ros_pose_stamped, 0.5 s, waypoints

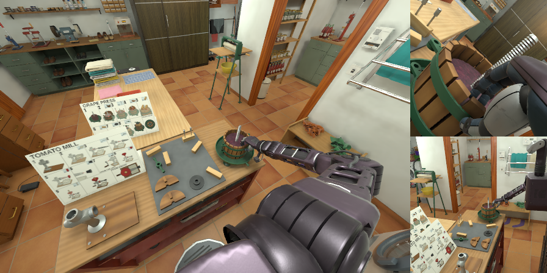R 397 -502 993, 33 -4 -94, 94 -5 34, 22, tips 13 22 104, 20 57 105, 5 56 105, -8 33 52, -18 33 48. Base. Camera 116 -48 1612, 56 -37 -74, -55 -83 0
pose: {position: {x: 0.3969, y: -0.5020, z: 0.9932}, orientation: {x: 0.715, y: 0.678, z: 0.109, w: 0.132}}
gripper: {position: 0.0224}
thumb: {thumb_x: 0.0131, thumb_y: 0.0217, thumb_z: 0.1043}
index: {index_x: 0.0198, index_y: 0.0571, index_z: 0.1055}
middle: {middle_x: 0.0049, middle_y: 0.0565, middle_z: 0.1050}
ring: {ring_x: -0.0083, ring_y: 0.0333, ring_z: 0.0519}
little: {little_x: -0.0179, little_y: 0.0333, little_z: 0.0477}
base: {forward: 0.0000, left: 0.0000, turn_left: 0.000}

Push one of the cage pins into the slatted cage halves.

pose: {position: {x: 0.3972, y: -0.5016, z: 1.0087}, orientation: {x: 0.715, y: 0.678, z: 0.109, w: 0.129}}
gripper: {position: 0.0223}
thumb: {thumb_x: 0.0130, thumb_y: 0.0207, thumb_z: 0.1043}
index: {index_x: 0.0198, index_y: 0.0579, index_z: 0.1055}
middle: {middle_x: 0.0049, middle_y: 0.0574, middle_z: 0.1050}
ring: {ring_x: -0.0083, ring_y: 0.0337, ring_z: 0.0555}
little: {little_x: -0.0177, little_y: 0.0326, little_z: 0.0500}
base: {forward: -0.0001, left: 0.0000, turn_left: 0.000}
